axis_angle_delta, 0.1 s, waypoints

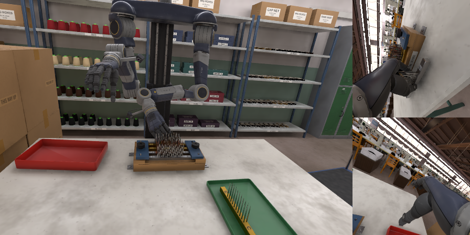R 536 -213 262, 50 0 -87, 86 -16 49, 96, tips 15 -12 123, 21 106 124, 4 106 125, -13 107 122, -28 104 102. L 386 -4 20, 12 57 -81, -99 10 -7, 10, tips 14 -32 125, 22 -58 126, 4 -56 126, -13 -54 122, -28 -54 109. Base. Camera 1179 -99 417, -93 17 -33, 15 99 8

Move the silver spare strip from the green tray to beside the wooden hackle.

right position: 0.1 0.0 0.0; rotation: -1.00 -0.06 -0.03 0.1
left position: 0.0 0.0 0.0; rotation: -0.59 0.51 -0.63 0.5; gripper: 1.4; thumb: 0.0 0.2 0.0; index: -0.1 -0.3 0.0; middle: 0.0 -0.3 0.0; ring: 0.0 -0.3 0.0; little: 0.0 -0.2 0.0
base: 0.0 0.0 0.0
